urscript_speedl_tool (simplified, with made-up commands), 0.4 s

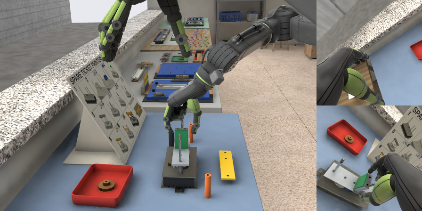R 52 388 907, -1 100 0, -99 -1 11, 31, tips 15 15 124, 15 79 125, 6 44 72, -10 41 63, -22 39 56. L -19 104 554, 0 100 0, 100 0 -5, 96, tips 15 12 123, 21 -106 124, 4 -106 125, -13 -107 122, -28 -104 102. Base. Camera 513, -1 33 94, 100 3 0

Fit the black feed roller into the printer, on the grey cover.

right: speedl(in_tool([-0.055, 0.020, -0.117, 0.00, 0.00, 0.00]), a=5)
right: rq_move(173)
right: set_thumb([0.000, 0.000, 0.000])
right: set_index([0.000, 0.000, 0.000])
right: set_middle([0.000, -0.001, 0.004])
right: set_ring([0.000, -0.001, 0.005])
right: set_little([-0.001, 0.001, 0.005])
left: speedl(in_tool([-0.001, 0.000, 0.000, 0.00, 0.00, 0.00]), a=5)
left: rq_move(0)
left: set_thumb([0.000, 0.000, 0.000])
left: set_index([0.000, 0.000, 0.000])
left: set_middle([0.000, 0.000, 0.000])
left: set_ring([0.000, 0.000, 0.000])
left: set_little([0.000, 0.000, 0.000])
set_base([0.000, 0.000, 0.000])
